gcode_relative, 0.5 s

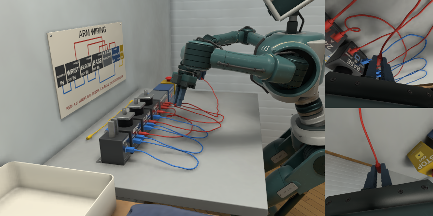R 420 -316 105, 23 -26 -94, 75 67 -1, 11. L 449 122 101, 21 27 -94, -76 65 2, 12. Base. Camera 185 1221 483, 27 -90 -34, -96 -28 -3

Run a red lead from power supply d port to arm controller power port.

T1 G91 G1 X25.9 Y43.6 Z-0.3 A-0.1 B0.2 C19.3 S0.3
T2 G91 G1 X27.1 Y-92.6 Z-8.3 A-0.1 B-0.2 C-19.5 S0.1
